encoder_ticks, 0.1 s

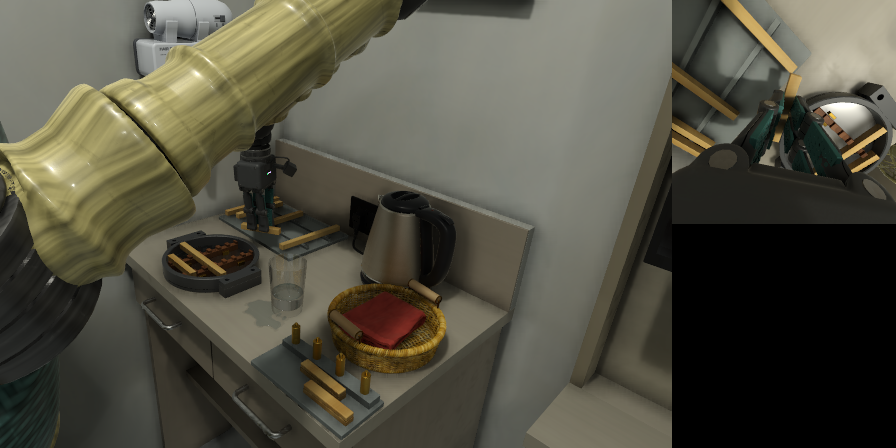R joints 120 13 49 102 114 56 -30, 707 42 76, 3 -4 -100, -98 -19 -2, 12. Torso joints 549. Base. Camera -60 -589 528, 79 45 -42, 51 -86 5
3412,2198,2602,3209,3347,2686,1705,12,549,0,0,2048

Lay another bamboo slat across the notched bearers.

3439,2179,2583,3246,3383,2650,1894,0,550,0,0,2048
